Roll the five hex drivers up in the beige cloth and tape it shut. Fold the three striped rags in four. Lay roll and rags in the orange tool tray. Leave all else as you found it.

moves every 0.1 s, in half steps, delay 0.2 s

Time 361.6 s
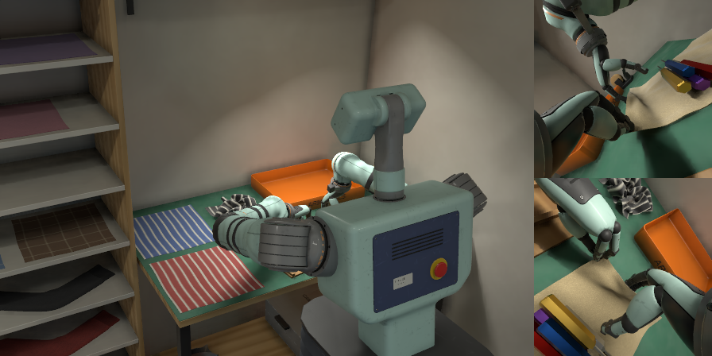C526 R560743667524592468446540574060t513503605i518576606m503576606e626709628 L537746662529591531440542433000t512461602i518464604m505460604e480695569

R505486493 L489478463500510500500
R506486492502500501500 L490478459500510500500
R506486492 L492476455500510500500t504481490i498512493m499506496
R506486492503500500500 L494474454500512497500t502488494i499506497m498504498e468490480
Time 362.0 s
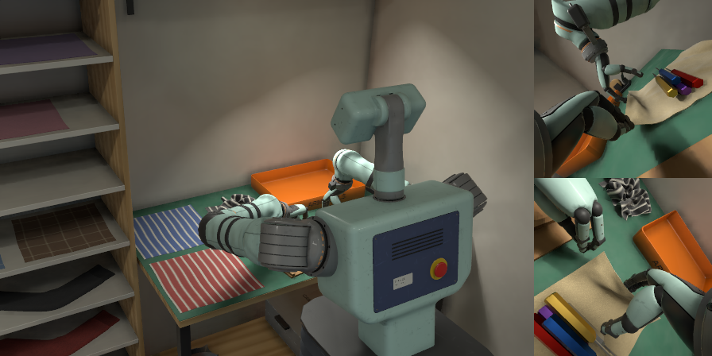C526 R561740666523592468446540574060t513503605i518576606m503576606e627708628 L535742655530591530435542436000t512461602i518463604m505460604e472692565

R507486490503500502500 L492476455498512499500t501496498i501501500m498501500e471492479
R506488492 L493478458500510500500t500504500i501496501m499498501e475496480
R505490493502500501500 L496482468500508500500
R503492495 L499488477498506499500
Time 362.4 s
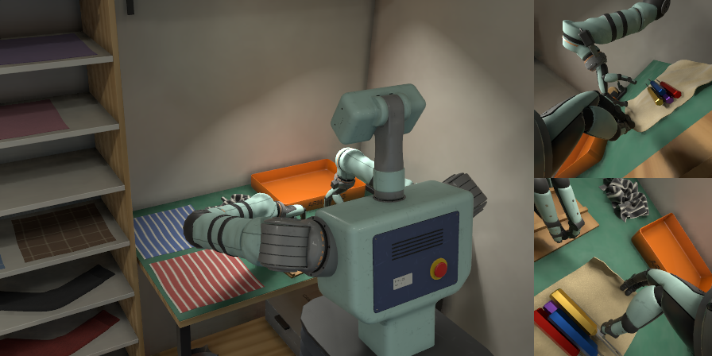C526 R562738665522593470445537575060t513503605i518576606m503576606e629708628 L533737646532591528431542442000t511460602i520462604m502460605e464689560

L499492487
L499496494500502500500
hold
L501496498t500502501
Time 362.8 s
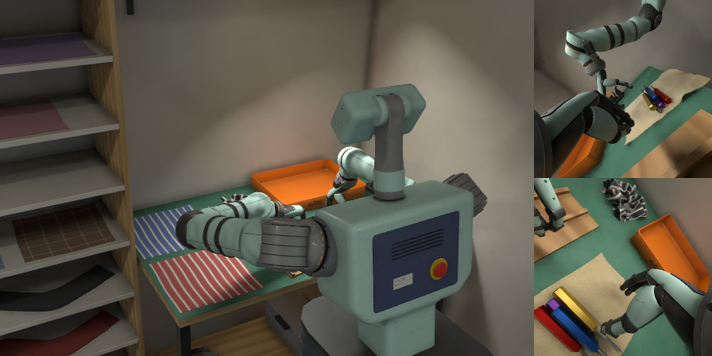C526 R563737664522593470445537575060t513503605i518576606m503576606e630707628 L532735642534591526429542444000t511462601i519460604m502458605e463688559

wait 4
L501498498
hold
hold
Li501499501
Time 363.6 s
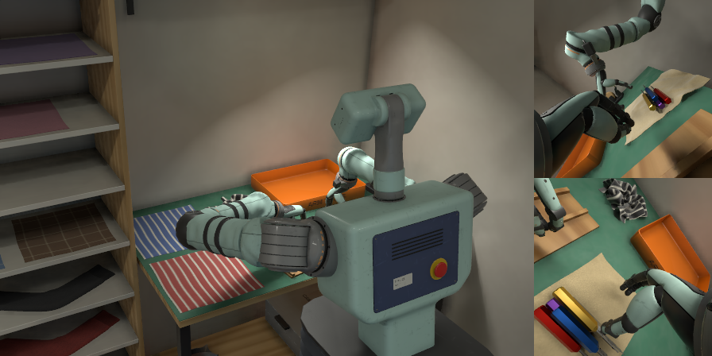C526 R563737664522593470445537575060t513503605i518576606m503576606e630707628 L532736642534591526429542444000t511462602i519459604m502458605e463689559

hold
hold
R497498500 L501500506500498500500t499502500i500501500m500501500
R493500507e480506501 L502506514500496500500t499501500
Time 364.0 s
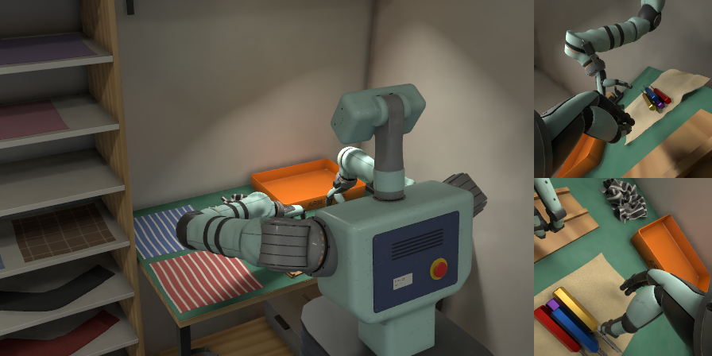C526 R563737664522593470445537575060t513503605i518576606m503576606e630707628 L532736642534591526429542444000t511463602i520458606m502458605e463689559

R485502514498500499500 L505510523500492500500
R481504521497502498500 L507514535500490500500i499501500
R477504525 L507518542502490501500m501500500
R477506525500500497500 L506520543502488501500
